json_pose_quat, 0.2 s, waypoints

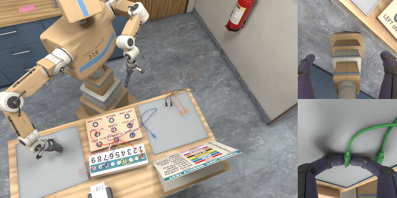R 156 -587 4, 4 32 -95, -100 10 -1, 6, tips 0 -12 128, 0 10 129. L 347 -18 188, 0 0 -100, 0 -100 0, 126, tips 0 75 146, 0 -74 147. Base. Camera 786 -650 1310, -21 43 -88, 87 50 3
{"right": {"position": [0.156, -0.587, 0.004], "rotation": [0.123, -0.664, 0.730, 0.108], "gripper": 0.006, "thumb": [0.000, -0.012, 0.128], "index": [0.000, 0.010, 0.129]}, "left": {"position": [0.347, -0.018, 0.188], "rotation": [0.000, -1.000, 0.000, 0.000], "gripper": 0.126, "thumb": [0.000, 0.075, 0.146], "index": [0.000, -0.074, 0.147]}, "base": [0.000, 0.000, 0.000]}

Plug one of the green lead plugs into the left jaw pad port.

{"right": {"position": [0.155, -0.586, 0.002], "rotation": [0.123, -0.663, 0.730, 0.110], "gripper": 0.000, "thumb": [0.000, 0.000, 0.122], "index": [0.000, -0.008, 0.118]}}
